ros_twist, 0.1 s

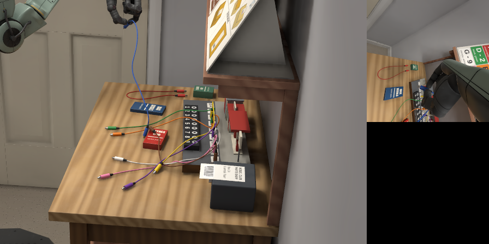R 469 179 284, 24 -42 -88, 86 52 -1, 0, tips 22 42 129, 25 65 131, 8 54 76, -14 51 68. Camera 402 -1720 866, 12 89 -44, 99 -11 5

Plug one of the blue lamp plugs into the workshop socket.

twist: {linear: {x: 0.023, y: 0.269, z: -0.039}, angular: {x: -0.14, y: -0.11, z: 0.14}}
gripper: {position: 0.000}
thumb: {thumb_x: 0.000, thumb_y: 0.000, thumb_z: 0.000}
index: {index_x: 0.000, index_y: 0.000, index_z: 0.000}
middle: {middle_x: 0.000, middle_y: 0.000, middle_z: 0.000}
ring: {ring_x: 0.000, ring_y: 0.000, ring_z: 0.000}
